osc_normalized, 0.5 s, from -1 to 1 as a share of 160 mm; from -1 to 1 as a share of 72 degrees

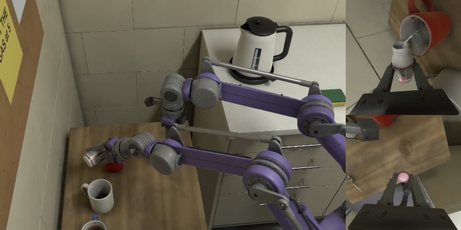R 541 89 161, 0 0 -100, 20 -98 0, 33. L 728 283 111, 75 22 -62, -65 3 -76, 41. Camera 22 770 1201, 41 -54 -73, -78 -63 3

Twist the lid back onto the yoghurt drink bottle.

[0.000, 0.000, 0.000, 0.000, 0.000, 0.000, 0.33, -0.001, -0.002, 0.004, 0.008, -0.001, 0.000, 0.11]
